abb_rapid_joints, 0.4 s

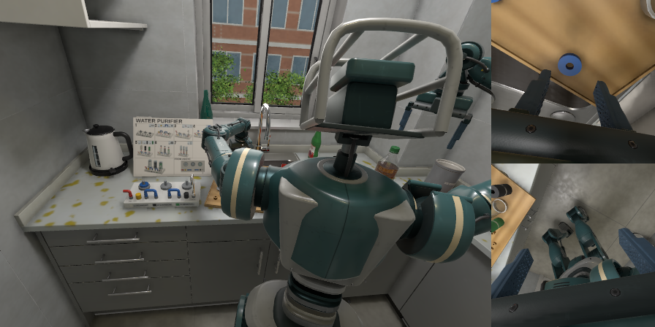R joints 161 53 -111 107 -39 113 -95, 281 -249 459, 0 0 -100, -48 -88 0, 110. L joints 86 35 -96 47 86 -76 -134, 637 373 83, 14 9 -99, -55 83 0, 56. Torso joints 392. Base. Camera -428 116 686, 85 17 -50, 24 -97 7
T_ROB_R: MoveAbsJ [161.2,53.4,-111.5,106.9,-39.2,113.3,-94.9], vmax, fine, tool0;
T_ROB_R: g_MoveTo 110.0;
T_ROB_L: MoveAbsJ [86.4,35.5,-95.8,46.9,86.3,-75.7,-133.8], vmax, fine, tool0;
T_ROB_L: g_MoveTo 55.8;
Set_torso [391.6];
Set_base [0.0,0.0,0.0];

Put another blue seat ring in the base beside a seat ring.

T_ROB_L: MoveAbsJ [83.5,33.4,-95.2,43.9,85.7,-72.6,-135.5], vmax, fine, tool0;
